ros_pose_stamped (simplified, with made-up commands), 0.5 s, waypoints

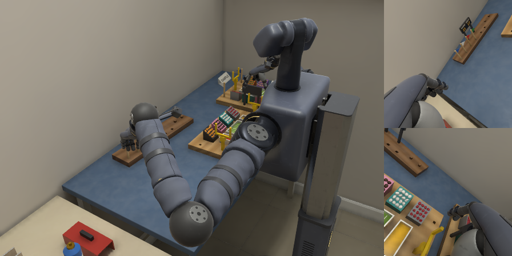R 360 -529 194, 0 0 -100, 100 -3 0, 96, tips 15 -12 123, 24 106 124, 7 105 125, -10 40 66, -22 40 59. L 380 329 322, 0 0 -100, -87 50 0, 96, tips 15 9 124, 21 -103 125, 4 -103 125, -12 -104 122, -27 -99 105. Base. Camera -245 1009 976, 46 -71 -53, -85 -52 -3
right_pose: {position: {x: 0.3603, y: -0.5291, z: 0.1942}, orientation: {x: -0.717, y: -0.698, z: 0.002, w: 0.000}}
right_gripper: {position: 0.0960}
right_thumb: {thumb_x: 0.0154, thumb_y: -0.0116, thumb_z: 0.1232}
right_index: {index_x: 0.0236, index_y: 0.1061, index_z: 0.1242}
right_middle: {middle_x: 0.0066, middle_y: 0.1051, middle_z: 0.1253}
right_ring: {ring_x: -0.0097, ring_y: 0.0403, ring_z: 0.0658}
right_little: {little_x: -0.0216, little_y: 0.0396, little_z: 0.0590}
left_pose: {position: {x: 0.3803, y: 0.3294, z: 0.3225}, orientation: {x: -0.501, y: 0.865, z: 0.000, w: 0.001}}
left_gripper: {position: 0.0960}
left_thumb: {thumb_x: 0.0146, thumb_y: 0.0095, thumb_z: 0.1238}
left_index: {index_x: 0.0209, index_y: -0.1032, index_z: 0.1251}
left_middle: {middle_x: 0.0042, middle_y: -0.1032, middle_z: 0.1252}
left_ring: {ring_x: -0.0122, ring_y: -0.1038, ring_z: 0.1215}
left_little: {little_x: -0.0274, little_y: -0.0990, little_z: 0.1051}
base: {forward: 0.0000, left: 0.0000, turn_left: 0.000}

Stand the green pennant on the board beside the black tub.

right_pose: {position: {x: 0.3849, y: -0.4983, z: 0.2160}, orientation: {x: -0.719, y: -0.695, z: 0.001, w: 0.001}}
right_gripper: {position: 0.0766}
right_thumb: {thumb_x: 0.0153, thumb_y: 0.0030, thumb_z: 0.1243}
right_index: {index_x: 0.0236, index_y: 0.0922, index_z: 0.1258}
right_middle: {middle_x: 0.0067, middle_y: 0.0922, middle_z: 0.1253}
right_ring: {ring_x: -0.0097, ring_y: 0.0409, ring_z: 0.0658}
right_little: {little_x: -0.0214, little_y: 0.0396, little_z: 0.0590}
left_thumb: {thumb_x: 0.0146, thumb_y: 0.0096, thumb_z: 0.1242}
left_index: {index_x: 0.0209, index_y: -0.1031, index_z: 0.1253}
left_middle: {middle_x: 0.0042, middle_y: -0.1034, middle_z: 0.1252}
left_ring: {ring_x: -0.0122, ring_y: -0.1033, ring_z: 0.1215}
left_little: {little_x: -0.0275, little_y: -0.1019, little_z: 0.1035}
